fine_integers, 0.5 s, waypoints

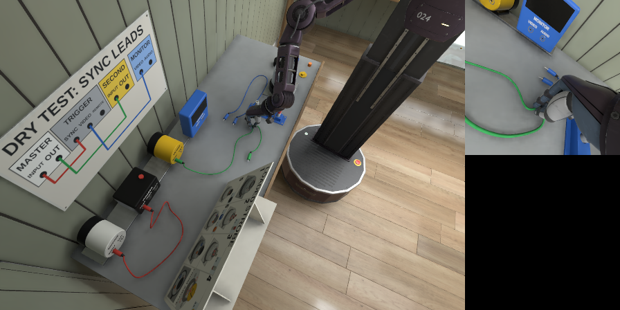R 469 -351 797, 12 9 -99, 9 -99 -8, 0, tips 11 33 104, 20 41 105, 5 45 105, -8 35 50, -18 34 45. Base. Camera 1044 -92 1644, -42 -25 -87, -58 81 5
46947,-35091,79704,-30435,-1329,-1960,0,1108,3277,10411,1999,4085,10517,453,4537,10510,-808,3464,4964,-1848,3408,4479,0,0,0

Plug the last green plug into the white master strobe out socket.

46989,-35104,79796,-30385,-1324,-2000,2988,1269,1991,10431,1886,6432,10285,577,6150,10422,-807,3409,5501,-1744,3280,4900,-18,-3,0
